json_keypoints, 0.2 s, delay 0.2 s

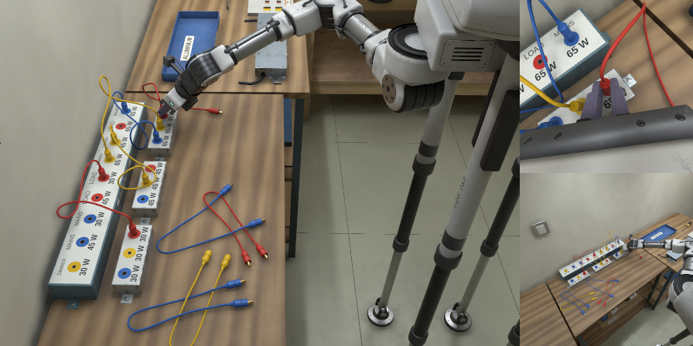R 835 -248 879, 59 -26 -76, -41 -91 0, 13. Base. Camera 516 976 1804, 3 -73 -69, -100 -4 -1
{"arm": {"points": [763.5, -216.5, 970.4, 841.5, -232.7, 879.2, 828.0, -263.3, 879.1]}, "base": [0.0, 0.0, 0.000]}

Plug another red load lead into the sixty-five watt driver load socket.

{"arm": {"points": [763.6, -216.5, 971.4, 844.7, -225.9, 880.2, 825.0, -270.2, 880.1]}, "base": [-0.1, 0.0, 0.000]}
